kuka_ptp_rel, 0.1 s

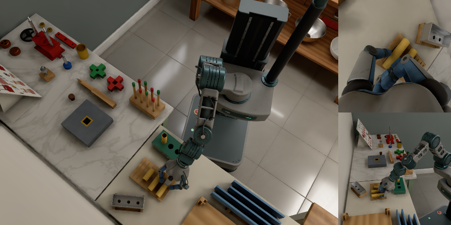R joints 82 -88 36 94 20 24 103, 619 -217 39, 44 -27 -86, -36 -93 11, 31, tips 0 -25 158, -23 0 94, 0 25 159, 17 0 124. Torso joints 515. Base. Camera 894 -172 1335, -43 -9 -90, -27 96 3

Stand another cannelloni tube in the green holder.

PTP_REL {A1 0.02, A2 0.00, A3 0.01, A4 0.05, A5 -0.02, A6 -0.06, A7 0.01}
GRIP(31.3)
